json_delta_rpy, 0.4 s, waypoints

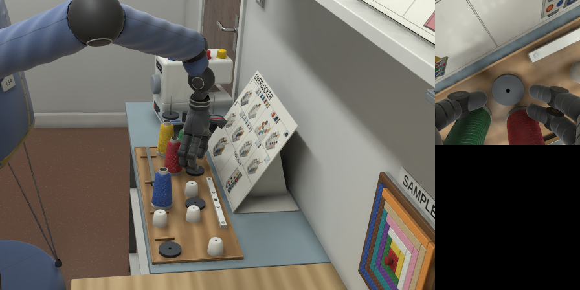R 737 -136 42, -1 0 -100, -32 -95 0, 56, tips 0 -40 165, 15 39 167, -15 39 167. Base. Camera 786 -1750 905, 1 90 -45, 100 3 8

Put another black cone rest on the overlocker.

{"arm": {"position": {"x": 0.8, "y": -1.9, "z": -26.5}, "grip": 0.36, "thumb": {"thumb_x": 0.0, "thumb_y": -0.8, "thumb_z": 0.7}, "index": {"index_x": 0.0, "index_y": -0.3, "index_z": 0.2}, "middle": {"middle_x": 0.0, "middle_y": -0.1, "middle_z": 0.1}}, "base": {"forward": 0.0, "left": 0.1, "turn_left": 0.0}}
